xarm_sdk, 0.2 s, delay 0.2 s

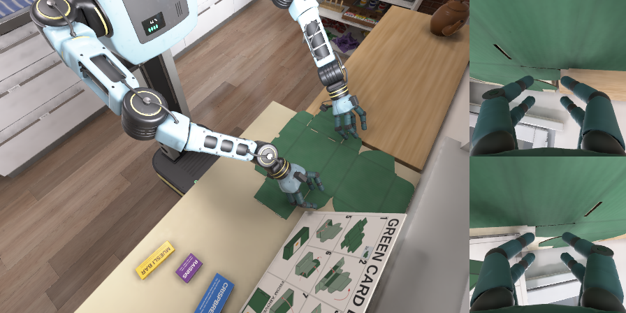R 709 -61 776, 73 21 -65, -16 98 14, 40, tips 19 -27 131, 19 29 131, -19 29 131, -19 -29 131. L 708 243 777, 73 -21 -65, 15 98 -14, 39, tips 19 27 131, 19 -29 131, -19 -29 131, -19 29 131. Base. Camera 718 -396 1443, -36 39 -85, 78 62 -5
right.set_servo_cartesian([709.1, -61.5, 776.2, 167.9, 48.2, -179.8])
right.set_gripper_position(303)
right.move_thumb(18.6, -27.0, 130.9)
right.move_index(18.6, 29.0, 130.9)
right.move_middle(-18.6, 29.0, 130.9)
right.move_ring(-18.6, -29.0, 130.9)
left.set_servo_cartesian([708.2, 242.7, 776.8, -167.7, 48.1, -179.5])
left.set_gripper_position(297)
left.move_thumb(18.6, 26.7, 130.8)
left.move_index(18.6, -28.6, 130.9)
left.move_middle(-18.6, -28.6, 130.9)
left.move_ring(-18.6, 28.6, 130.9)
base.move(0.0, 0.0, 0.0)

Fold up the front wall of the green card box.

right.set_servo_cartesian([708.8, -61.4, 768.8, 167.9, 48.2, -179.8])
right.move_thumb(18.6, -28.5, 130.8)
right.move_index(18.6, 27.4, 130.8)
right.move_middle(-18.6, 27.4, 130.8)
right.move_ring(-18.6, -27.4, 130.8)
left.set_servo_cartesian([708.1, 242.6, 768.6, -167.8, 48.2, -179.6])
left.set_gripper_position(306)
left.move_thumb(18.6, 28.3, 130.7)
left.move_index(18.6, -28.2, 131.4)
left.move_middle(-18.6, -28.2, 131.4)
left.move_ring(-18.6, 28.3, 131.4)
base.move(-0.2, -0.2, 0.0)
